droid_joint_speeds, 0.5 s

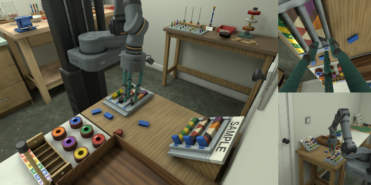R joints -53 86 21 126 -28 32 41, 407 -92 63, 2 -20 -98, 91 42 -6, 38. Torso joints 733. Base. Camera 829 -522 531, -52 61 -59, 76 64 -1

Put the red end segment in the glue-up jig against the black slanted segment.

[0.66, -0.31, 0.00, -0.12, 0.63, 0.10, -2.47, 0.70, 0.000, 0.000, 0.000, 0.000]
